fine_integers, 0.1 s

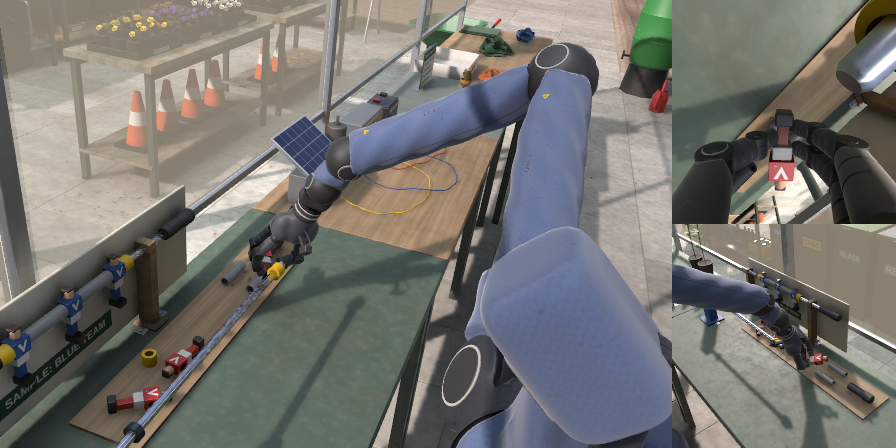R 462 -851 930, 43 -13 -89, 84 43 34, 14, tips 0 -18 176, 15 16 178, -15 19 178. Base. Camera 309 392 1739, 0 -88 -48, -99 -6 10
46234,-85133,92993,14635,22493,1788,1358,0,-1828,17603,1517,1617,17768,-1517,1942,17809,0,0,0

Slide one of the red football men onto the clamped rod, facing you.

43771,-85632,93496,12715,22183,1680,46,0,27,16848,1517,280,17286,-1517,255,17203,-8,4,0
